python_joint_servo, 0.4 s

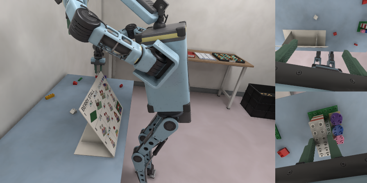R joints 112 32 -120 81 -81 65 121, 547 -227 101, 0 -1 -100, -97 -25 0, 31. L joints 135 31 -82 82 113 -115 59, 465 180 501, 0 0 -100, 2 -100 0, 110. Torso joints 480. Base. Camera -69 1030 681, 18 -86 -47, -96 -25 9
right.servo_j([1.952, 0.556, -2.089, 1.417, -1.410, 1.130, 2.121])
right.gripper.move(0.031)
left.servo_j([2.352, 0.539, -1.432, 1.427, 1.974, -2.005, 1.029])
left.gripper.move(0.110)
torso.move(0.480)
base.move(0.000, 0.000, 0.000)

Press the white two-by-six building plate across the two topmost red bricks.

right.servo_j([1.946, 0.551, -2.093, 1.419, -1.416, 1.126, 2.128])
right.gripper.move(0.000)
left.servo_j([2.352, 0.538, -1.432, 1.425, 1.974, -2.006, 1.028])
